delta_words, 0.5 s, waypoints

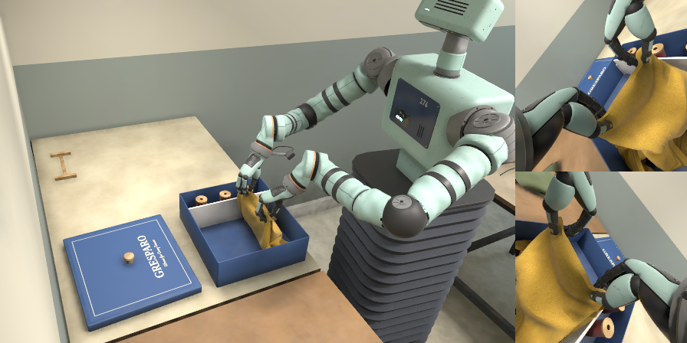R 35 777 1070, -1 100 -1, -71 -2 -71, 2, tips 14 34 103, 18 48 105, 4 48 105. L 94 778 957, -2 100 0, 99 2 16, 3, tips 14 -33 104, 17 -49 105, 4 -48 104. Base. Camera 923, 5 55 83, 100 -8 0

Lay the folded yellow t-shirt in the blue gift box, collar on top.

R left 73 down 52 near 37 tipnear 3 tipleft 3 close 2t501518492i499486494m500494497 L left 73 down 52 near 37 tipnear 1 tipleft 4 close 3t501481492i499514494m500505497
